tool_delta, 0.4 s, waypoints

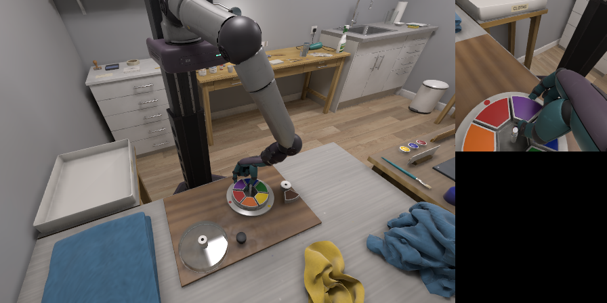R 34 592 513, -29 89 -34, -79 -1 62, 22, tips 15 22 124, 16 72 125, 6 45 63, -10 43 56, -22 41 51. Base. Camera 638, -2 64 77, 100 3 0

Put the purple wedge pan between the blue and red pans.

R498499503500500500485t501517496i502483496m500500500r500500500l500500500 B500500500
